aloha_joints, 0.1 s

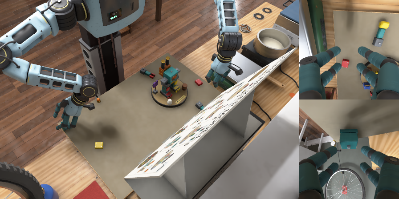R joints 80 86 -117 133 -129 105 -106, 247 -445 927, -22 -63 -74, 95 -32 0, 43, tips 18 -30 131, 19 30 131, -19 30 131, -19 -30 131. L joints 94 32 -104 77 -84 79 -44, 553 169 986, 0 0 -100, 3 -100 0, 31, tips 19 24 131, 19 -24 131, -19 -23 131, -19 23 131. Torso joints 766. Base. Camera 853 -526 1796, -42 40 -81, 67 74 2
[1.633, 0.560, -1.815, 1.347, -1.471, 1.376, -0.766, 0.28, 0.019, 0.024, 0.131, 0.019, -0.024, 0.131, -0.019, -0.023, 0.131, -0.019, 0.023, 0.131, 1.400, 1.493, -2.040, 2.322, -2.256, 1.833, -1.850, 0.39, 0.018, -0.030, 0.131, 0.019, 0.030, 0.131, -0.019, 0.030, 0.131, -0.019, -0.030, 0.131, 0.766, 0.000, 0.000, 0.000]

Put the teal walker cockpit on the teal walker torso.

[1.633, 0.560, -1.815, 1.347, -1.471, 1.376, -0.766, 0.28, 0.019, 0.024, 0.131, 0.019, -0.023, 0.131, -0.019, -0.023, 0.131, -0.019, 0.023, 0.131, 1.374, 1.464, -2.055, 2.295, -2.269, 1.803, -1.825, 0.39, 0.018, -0.030, 0.131, 0.019, 0.030, 0.131, -0.019, 0.030, 0.131, -0.019, -0.029, 0.131, 0.766, 0.000, 0.000, 0.000]
